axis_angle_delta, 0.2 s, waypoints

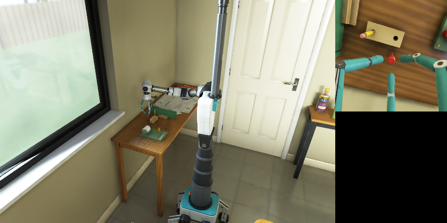R 645 -419 894, 0 0 -100, 33 94 0, 37, tips 0 -25 200, 22 12 200, -21 12 199. Base. Camera -206 1388 2009, 30 -82 -48, -94 -34 0

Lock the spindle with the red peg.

position: 0.0 0.0 -1.9; gripper: 3.7; thumb: 0.0 0.0 0.0; index: 0.0 0.0 0.0; middle: 0.0 0.0 0.0
base: 0.0 0.0 0.0
